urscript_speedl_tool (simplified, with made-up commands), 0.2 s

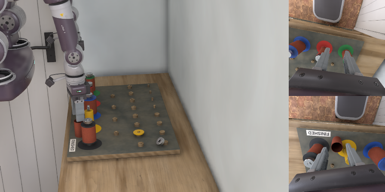R -249 694 1471, -1 100 0, -35 -1 94, 51. L -303 637 1797, 0 100 0, -10 0 99, 41. Base. Camera 798, -1 39 92, 100 2 0

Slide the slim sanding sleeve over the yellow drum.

right: speedl(in_tool([0.002, 0.000, 0.070, 0.00, 0.00, 0.00]), a=5)
right: rq_move(116)
left: speedl(in_tool([0.000, 0.000, 0.000, 0.00, 0.00, 0.00]), a=5)
left: rq_move(143)
set_base([0.000, 0.000, 0.00])
